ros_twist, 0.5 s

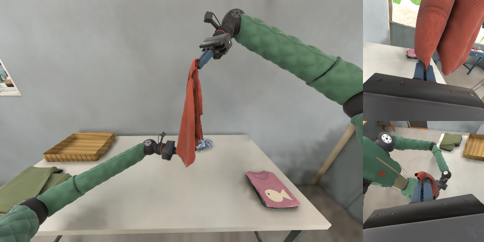R 649 -65 1450, -40 63 -67, 85 53 0, 3. L 670 -25 1024, -17 -98 -4, -99 17 0, 3. Base. Head 0 25. Camera 156 0 1457, 90 0 -43, 0 -100 0

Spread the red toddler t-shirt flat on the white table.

right_twist: {linear: {x: 0.016, y: -0.025, z: -0.002}, angular: {x: -0.05, y: -0.04, z: -0.18}}
right_gripper: {position: 0.001}
left_twist: {linear: {x: 0.012, y: 0.146, z: 0.044}, angular: {x: 0.26, y: -0.03, z: 0.06}}
left_gripper: {position: 0.003}
cmd_vel: {linear: {x: 0.000, y: 0.000}, angular: {z: 0.000}}
head: {pan: 0.00, tilt: 0.00}
